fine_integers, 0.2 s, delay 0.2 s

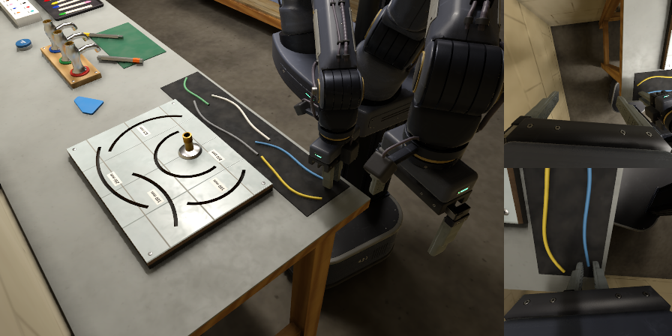R 307 343 18, -2 4 -100, -93 -36 0, 18. L 373 580 204, 0 0 -100, 0 -100 0, 110. Camera 712 802 666, -30 -63 -72, -89 46 -4
30704,34267,1768,-25638,17684,599,1765,37273,58034,20393,31398,-1,-32,11000

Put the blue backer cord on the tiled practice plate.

30630,34260,1030,-25634,17703,599,1765,37259,58070,20383,31408,1,-16,11000
